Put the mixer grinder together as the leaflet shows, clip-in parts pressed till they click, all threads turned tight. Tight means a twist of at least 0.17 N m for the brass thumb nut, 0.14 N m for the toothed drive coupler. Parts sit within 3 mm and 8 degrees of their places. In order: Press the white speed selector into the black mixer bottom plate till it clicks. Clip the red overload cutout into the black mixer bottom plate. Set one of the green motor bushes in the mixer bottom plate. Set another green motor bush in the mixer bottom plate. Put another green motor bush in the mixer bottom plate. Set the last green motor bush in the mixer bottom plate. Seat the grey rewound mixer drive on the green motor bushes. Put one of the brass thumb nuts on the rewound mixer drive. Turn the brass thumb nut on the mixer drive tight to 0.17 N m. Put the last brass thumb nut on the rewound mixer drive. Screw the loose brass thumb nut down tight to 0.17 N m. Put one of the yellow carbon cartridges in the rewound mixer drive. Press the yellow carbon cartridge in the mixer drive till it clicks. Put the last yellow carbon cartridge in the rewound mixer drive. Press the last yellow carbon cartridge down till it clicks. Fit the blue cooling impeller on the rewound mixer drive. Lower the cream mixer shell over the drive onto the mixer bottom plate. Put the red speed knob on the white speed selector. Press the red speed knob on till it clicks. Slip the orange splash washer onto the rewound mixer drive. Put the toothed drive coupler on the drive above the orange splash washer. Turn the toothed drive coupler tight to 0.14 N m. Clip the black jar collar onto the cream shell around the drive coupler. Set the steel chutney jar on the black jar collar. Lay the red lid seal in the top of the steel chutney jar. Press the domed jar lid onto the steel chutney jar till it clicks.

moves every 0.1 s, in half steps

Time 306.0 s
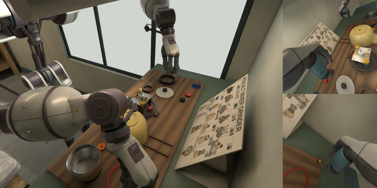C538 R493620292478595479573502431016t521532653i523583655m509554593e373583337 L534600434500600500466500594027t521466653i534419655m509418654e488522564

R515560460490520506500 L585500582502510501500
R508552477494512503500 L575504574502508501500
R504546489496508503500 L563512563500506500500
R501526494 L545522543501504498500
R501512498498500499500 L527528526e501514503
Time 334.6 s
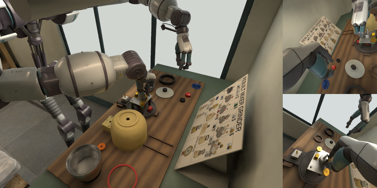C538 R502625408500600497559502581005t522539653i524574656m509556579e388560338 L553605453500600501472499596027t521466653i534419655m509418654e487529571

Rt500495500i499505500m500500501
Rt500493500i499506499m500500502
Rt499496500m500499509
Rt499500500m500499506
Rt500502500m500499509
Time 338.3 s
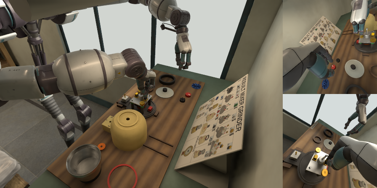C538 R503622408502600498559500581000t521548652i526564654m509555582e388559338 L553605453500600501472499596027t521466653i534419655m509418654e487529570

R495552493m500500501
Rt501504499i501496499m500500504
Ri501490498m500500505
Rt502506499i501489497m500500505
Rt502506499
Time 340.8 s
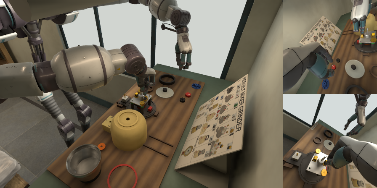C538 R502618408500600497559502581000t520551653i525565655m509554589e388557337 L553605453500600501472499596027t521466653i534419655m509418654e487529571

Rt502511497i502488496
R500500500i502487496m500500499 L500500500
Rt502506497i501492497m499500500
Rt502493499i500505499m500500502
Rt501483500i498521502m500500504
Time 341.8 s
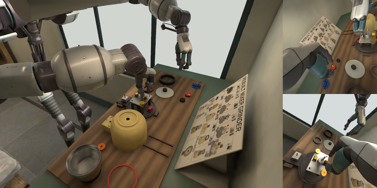C538 R502618408500600497559502581018t521531653i523585655m509554593e388557337 L553605453500600501472499596027t521466653i534419655m509418654e487529571

R500506500503506499500
R498512499504514497500t500501501
R498518499506520497500
R497518501506520497500t500501500
R497518501506520497500
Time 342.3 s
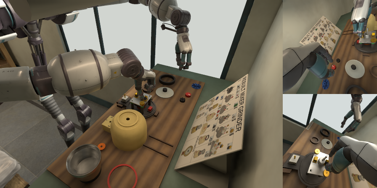C538 R502621408502600501569498572017t521532653i523585655m509554593e385559335 L553605453500600501472499596027t521466653i534419655m509418654e487529571

R497516501506520497500
R498512499506516497500
R498508499
R500504500
hold
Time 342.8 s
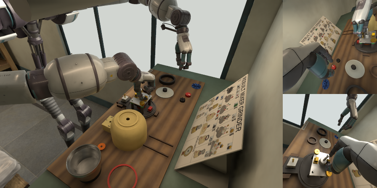C538 R501624408504600504575495566017t521532653i523585655m509554593e382561334 L553605453500600501472499596027t521466653i534419655m509418654e487529571

hold
hold
R500508500
R502516501
R502520501
R502516501
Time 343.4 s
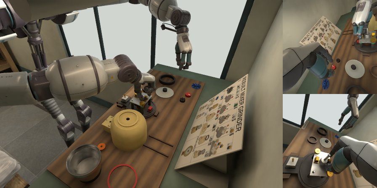C538 R502626408504600504575495566017t521532653i523585655m509554593e382562335 L553605453500600501472499596027t521466653i534419655m509418654e487529571

R500512500
R498510499
Re503494499
hold
hold
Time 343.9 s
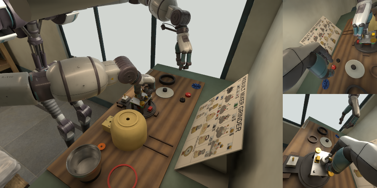C538 R501627409503600504575495566016t521533653i523585655m509554593e382562335 L553605453500600501472499596027t521466653i534419655m509418654e487529571

R501502498500498500500t500499501
hold
Rt500498501
hold
hold
R500502500
R500500500t499497500
hold
Rt499497500
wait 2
Rt499502500i500496500
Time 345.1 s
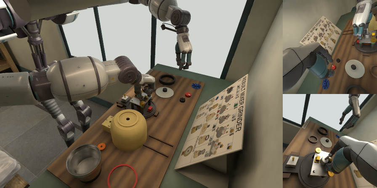C538 R502627409503600504575495566017t522533653i523585655m509554593e383562335 L553605453500600501472499596027t521466653i534419655m509418654e487529571

Rt500504500i501494500
Rt500505500i501494500
Rt500501500i501494500
Rt500499500i500497500
Rt500503499i500496499
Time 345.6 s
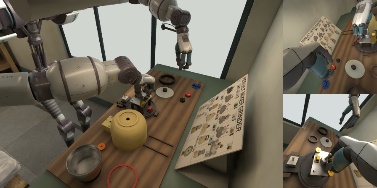C538 R501627408503600504575495566012t522534653i524579656m509554593e382562335 L553605453500600501472499596027t521466653i534419655m509418654e487529571

Rt501508498i501493498m500500496
Rt500506499i500496499
Rt500506499i500496499m500500496
Rm500500496
Ri501495499m500500496
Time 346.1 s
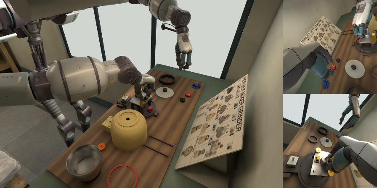C538 R501627408503600504574495567011t522535653i523578655m509555588e382562335 L553605453500600501472499596027t521466653i534419655m509418654e487529571

hold
hold
R501498498
R501494498
R500490500
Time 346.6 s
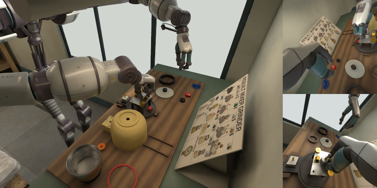C538 R502627408503600504574495567010t522535653i524578655m509555585e382562335 L553605453500600501472499596027t521466653i534419655m509418654e487529571

R500486500
R500480500
R500476500
R500474500
R499476502
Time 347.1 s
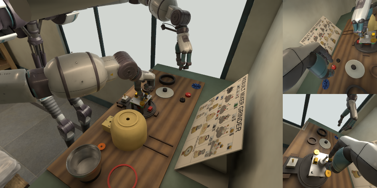C538 R502622408504600504574495567010t521535653i524578655m509555585e382560334 L553605453500600501472499596027t521466653i534419655m509418654e487529571

R499484502
hold
hold
R503480499
R499460497
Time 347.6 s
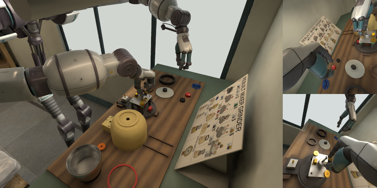C538 R501619408503600504575495566010t521535653i524578655m509555585e382559334 L553605453500600501472499596027t521466653i534419655m509418654e487529571

R481448485498502499500m500500499e482466483
R459458470497504501500t501505499
R438476451496506503500
R426490440496506503500t501506499i501494498m500500499
R420500435495508504500t501507499i501493498m500500498e416486462
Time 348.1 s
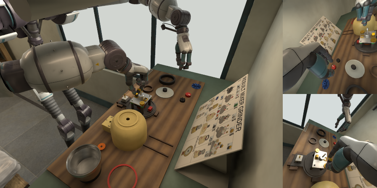C538 R491610400503600501577497564010t522535653i524578655m509555584e371553327 L553605453500600501472499596027t521466653i534419655m509418654e487529571

R421500436495508504500t501508498i501493498m500501497e417482465
R422498438495508504500t501510498i501492498m500501497e416482469
R422502438494508506500m500501497e416486474
R422500438494510506500e417484476
R421500437494510506500i501491498e417484481
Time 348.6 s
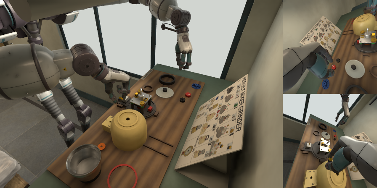C538 R471610384500600496582502558010t522536653i524577655m509556580e349548319 L553605453500600501472500596027t521466653i534419655m509418654e487529571

R421502437493510508500t501509498i501492498m500500499e416486483
R423496436493510508500t501510498i501491498e416484487
R422502438493512508500t501510497i501491497e416484490
R422508438494512506500t501509498i501492498
R426518440494510506500t501508498i501493498
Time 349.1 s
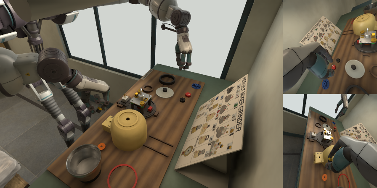C538 R451611368494599491587509549010t522536653i524577655m509556579e328545316 L553605453500600501472499596027t521466653i534419655m509418654e487529571

R429532442494510506500t500505499i500497499m500500501
R434552447494510506500i500496499m500499503
R440566452494508506500t501505499
R451576461494508506500m500499503e457508503
R461584467495506504500e473510503
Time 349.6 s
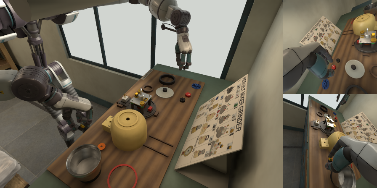C538 R435624355489599488590515542010t522536653i523578655m509555582e311547317 L553605453500600501472499596027t521466653i534419655m509418654e487529571

R472588475495506504500
R479586484498506503500m500500501
R489570491498504503500
R494552494t500506499i501494499
R500528500t500505499
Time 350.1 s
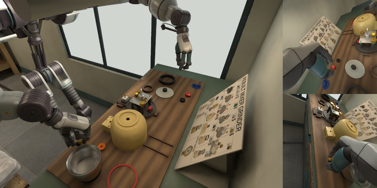C538 R430643350486598486591519538010t522536653i523578655m509554583e310551317 L553605453500600501472499596027t521466653i534419655m509418654e487529571

R499512502i501495499
hold
hold
R496504500504498493500
R491508500508496486500
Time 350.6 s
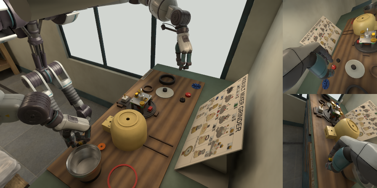C538 R430645351488599487591516539010t522536653i524578655m509555583e310552317 L553605453500600501472499596027t521466653i534419655m509418654e487529571

R487510499512494484500
R487510499512494484500
R492510498t500506498i500494498
R496510500t500505499i500495499
R502506501501500498500
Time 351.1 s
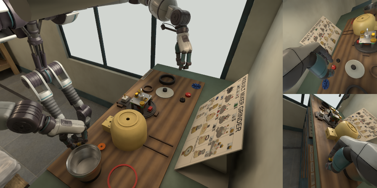C538 R428647351498600493590505543010t522535653i523578655m509555583e303552318 L553605453500600501472499596027t521466653i534419655m509418654e487529571

hold
Rt501506499
Ri500497499
hold
R500502500
hold
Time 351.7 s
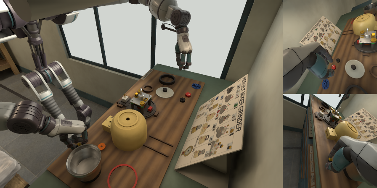C538 R428647351498600493590504542010t522535653i523577655m509555583e303552318 L553605453500600501472499596027t521466653i534419655m509418654e487529571

hold
Rt500505499
Rt500502500i500499500
Rt500499500i500501500
hold
Rt500499500i500501500
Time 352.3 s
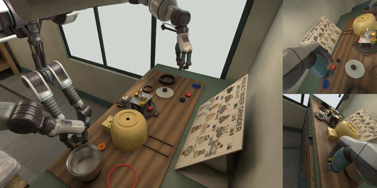C538 R428647351498600493590504542012t521534654i523578655m509555583e303552318 L553605453500600501472499596027t521466653i534419655m509418654e487529571

Ri499502500
Rt500497500i499504500
Rt500495500i499509500m500500503
Rt500496500i499510500
Rt500500499i499509500
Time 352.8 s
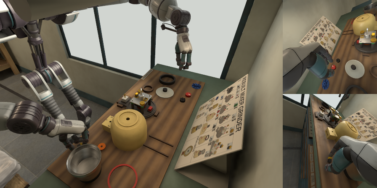C538 R428647351498600493590504542020t521529654i523585655m509555586e303552318 L553605453500600501472499596027t521466653i534419655m509418654e487529571

R500500500i499506500m500500503
R500492500
R501484498m500500503
R501472498i500498500m500500503
R500462500i501496500
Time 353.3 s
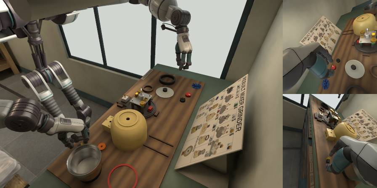C538 R428643351498600493590504542020t521531653i522588655m509554590e302551318 L553605453500600501472499596027t521466653i534419655m509418654e487529571

R499454502m500500503
R499454502i500497500e496480500
R500470500
hold
hold
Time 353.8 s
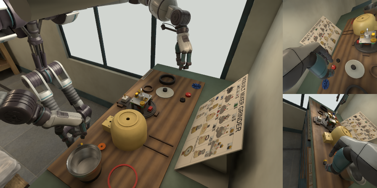C538 R428636351498600493590504542018t521531653i523585655m509554592e300548318 L553605453500600501472499596027t521466653i534419655m509418654e487529571

hold
hold
R500500500
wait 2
Re496514503
Re495522504
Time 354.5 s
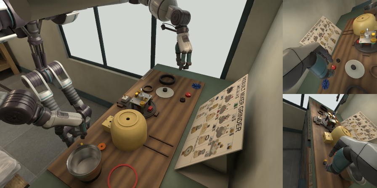C538 R428636351498600493590504543018t521531653i523585655m509554592e300549318 L553605453500600501472499596027t521466653i534419655m509418654e487529571

Re493526505
Re495524504
Re495524504
Re494526506
R502498501500500500500
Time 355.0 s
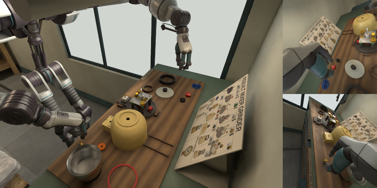C538 R428636351498600493590504543018t521531653i523585655m509554592e298555320 L553605453500600501472499596027t521466653i534419655m509418654e487529571

R500500500e494524506
Re494528506
Re493530508
Re494526506
R500500500e496526507
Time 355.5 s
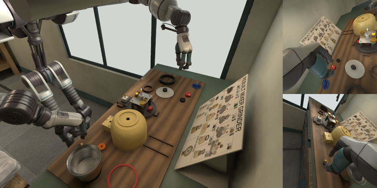C538 R428636351498600494590504542018t521531653i523585655m509554592e297561321 L553605453500600501472500596027t521466653i534419655m509418654e487529571

Re495530509
Re497530510
Re497530510
Re497534510
Re496534511
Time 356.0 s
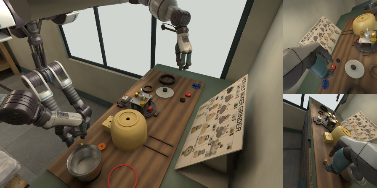C538 R428636351498600494590504543018t521531653i523585655m509554592e296569323 L553605453500600501472499596027t521466653i534419655m509418654e487529571

Re498536512
hold
hold
hold
hold
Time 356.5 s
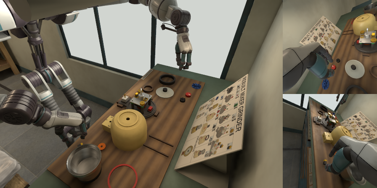C538 R428636351498600494590505543018t521531653i523585655m509554592e295573325 L553605453500600501472499596027t521466653i534419655m509418654e487529571

hold
hold
R503502504489522496500
R505504507477546492500t500503500i501496500
R507504513468558491500
R509500512465560492500t500503500i500497500
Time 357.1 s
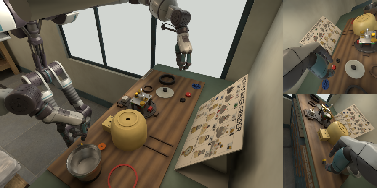C538 R429637351498598482598505519015t522533653i523582655m509554592e295575326 L553605453500600501472499596027t521466653i534419655m509418654e487529571

R510502510463562496500t500501500
R512504507462566499500t500498500i500501500
R515506506461566504500t500501500i500499500
R515504506464566507500t500502500i500497500
R512504507469554510500t501506499i501493499m500500497
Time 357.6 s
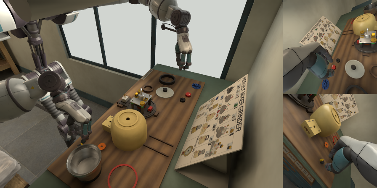C538 R430637352484590460595503469014t522534653i523581655m509554592e313598333 L553605453500600501472499596027t521466653i534419655m509418654e487529571

R508502507479538509500t500500501i500501500m500500501
R504502505484524507500t500499500i500503500
R502502501487520507500t499498501
R503504502489520508500
R507504504491520509500e558482491
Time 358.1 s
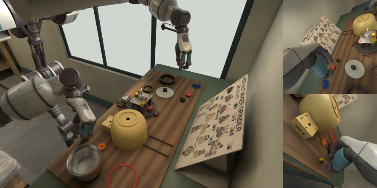C538 R431638352465581454581502442013t521535653i523581655m509554593e328608339 L553605453500600501472499596027t521466653i534419655m509418654e487529571

R512502507492516507500e567434462
R522498514e571402446
R521502521e569396451
R513502514500502500500e562390455
R498500499499506502500e551386458
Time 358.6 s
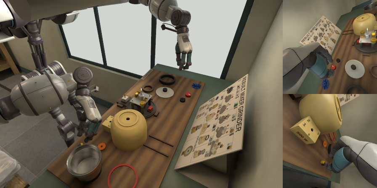C538 R435638356459578452577501436013t521535654i523581655m509554593e345586329 L553605453500600501472499596027t521466653i534419655m509418654e487529571

R485500482498512503500e542382462
R482500479500514504500e530408475
R490498485501510503500e518448487
R497502498501506503500e514484499
R500502500499506502500e515496502
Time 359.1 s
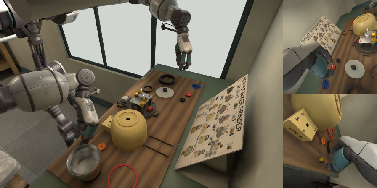C538 R431638352453576454571502430013t521535654i523581655m509554593e353568324 L553605453500600501472499596027t521466653i534419655m509418654e487529570

R503498499497506501500e517494503
R502500501498506503500e517492503
R503502504498504503500e521486503
R505500503499504502500e524474502
R501504503499506502500e527470501
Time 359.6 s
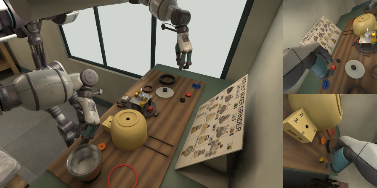C538 R432638353450574455568501427013t521535654i523581655m509554593e357565324 L553605453500600501472499596027t521466653i534419655m509418654e487529571

R500502500499506502500e527468501
R501500498498506503500e527468501
R501500498496506503500e526472503
R503498499497506501500e523476504
R500502500499506502500e521480503
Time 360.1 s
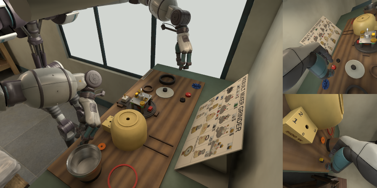C538 R432639353447572456564501423013t521535654i523581655m509554593e364558325 L553605453500600501472499596027t521466653i534419655m509418654e487529571

R502500501499504502500e521482503
R502502501498504503500e520484505
R503498499497506501500e519482506
Re516480504
R498504499
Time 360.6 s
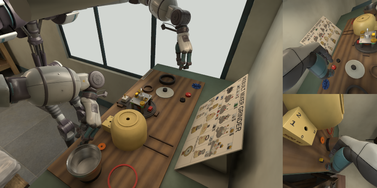C538 R432639353444571457561500421013t521535654i523581655m509554593e369553326 L553605453500600501472499596027t521466653i534419655m509418654e487529571

R500502500e508488502
hold
hold
hold
hold
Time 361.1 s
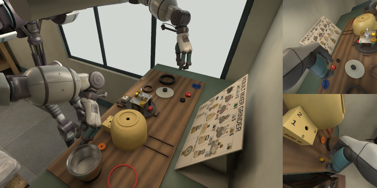C538 R432639353444571457561500421013t521535654i523581655m509554593e369552326 L553605453500600501472499596027t521466653i534419655m509418654e487529570

R500514500499498502500e512490502
R500530500501496503500e521484507
R500536500501496503500e521492507
R501530498
R498524499
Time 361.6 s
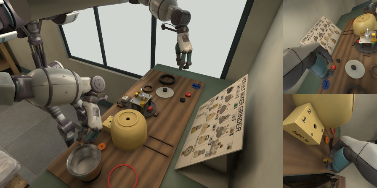C538 R432645352444570456562501422013t521535654i523581655m509554593e373550327 L553605453500600501472499596027t521466653i534419655m509418654e487529571

R498514499
R500508500
hold
hold
R500500500
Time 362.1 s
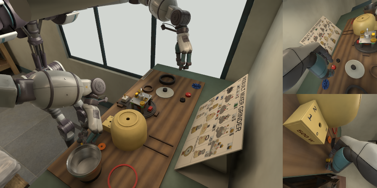C538 R432647352444570456562501422013t521535654i523581655m509554593e373552328 L553605453500600501472499596027t521466653i534419655m509418654e487529571

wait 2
Rt500505500i500498501
Rt500507500i500496501
Ri500495500
Rt500506500i501493500
Rt500505500i501493500
